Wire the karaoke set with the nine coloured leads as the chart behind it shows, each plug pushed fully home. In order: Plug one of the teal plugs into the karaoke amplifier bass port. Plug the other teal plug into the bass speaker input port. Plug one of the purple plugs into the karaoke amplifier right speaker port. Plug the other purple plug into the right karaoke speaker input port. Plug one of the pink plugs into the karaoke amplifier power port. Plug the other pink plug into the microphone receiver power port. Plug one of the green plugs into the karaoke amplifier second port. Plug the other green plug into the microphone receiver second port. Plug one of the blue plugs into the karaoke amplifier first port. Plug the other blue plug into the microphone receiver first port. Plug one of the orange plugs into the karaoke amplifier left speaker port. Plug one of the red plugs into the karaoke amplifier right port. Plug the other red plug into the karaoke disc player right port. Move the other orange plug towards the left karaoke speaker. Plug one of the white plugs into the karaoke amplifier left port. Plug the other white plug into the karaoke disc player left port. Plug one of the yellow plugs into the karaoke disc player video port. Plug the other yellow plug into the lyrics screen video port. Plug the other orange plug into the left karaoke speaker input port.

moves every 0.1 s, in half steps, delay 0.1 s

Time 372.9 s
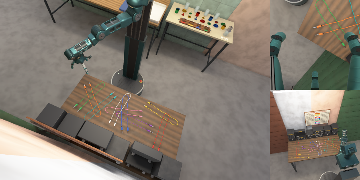C562 R411769446500600500467500406148t500416653i573542653m427542653e454691470

hold
R503508487497500503500t500506500i495497500m505497500
R508522469494500508500t500512500i490494500m510494500
R508522469494500508500t500511500i490494500m510494500
R504512482t500509500i491495500m509495500
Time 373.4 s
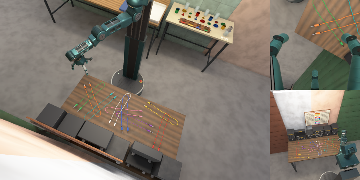C562 R412772442497600497467496406134t500425653i565537653m435537653e455692468

R501502496t500506500i491495500m509495500
Rt500505500i491495500m509495500
Rt500505500i491495500m509495500
Rt500507500i491495500m509495500
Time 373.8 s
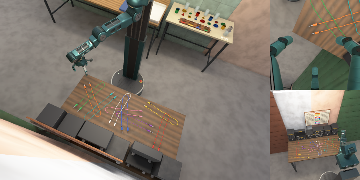C562 R412772441496600496467495406111t500433653i554531653m446531653e456693468

Rt500508500i490494500m510494500
Rt500508500i490494500m510494500
Rt500508500i490494500m510494500
R500500500t500508500i490494500m510494500
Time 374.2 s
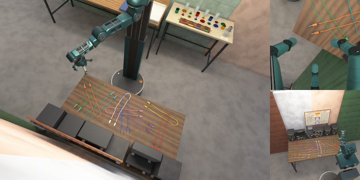C562 R412772441496600496467495406087t500443653i543525653m457525653e456693468

Rt500508500i489494500m511494500
Rt500510500i489494500m511494500
Rt500512500i489493500m511493500
Rt500512500i489493500m511493500
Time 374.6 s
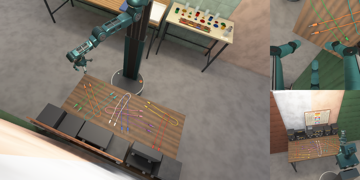C562 R412772441496600496467495406056t500457653i528516653m472516653e456693468

Rt500513499i489494499m511494499
Rt500513499i494497499m506497499
Rt500513500i496497500m504497500
Rt500511500
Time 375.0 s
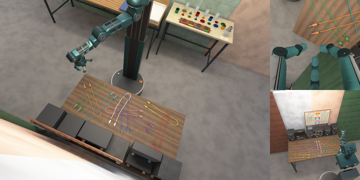C562 R412772441496600496467495406033t500471652i519511652m481511652e456693468

Rt500502499i494496498m506496498
Rt500501500i499499500m501499500
R501502498t500502500i497498499m503498499
R502508491499500502500t500508498i493496497m507496497
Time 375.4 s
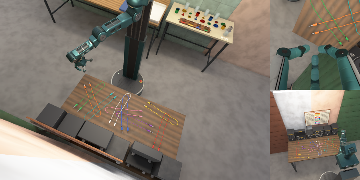C562 R412772441496600496467495406022t500478652i516509652m484509652e456693468

R505518480495502505500t500502500i502501500m498501500
R509530466494502508500t500500501
R515540455491502511500i505503502m495503502
R520550443487504512500e528550488
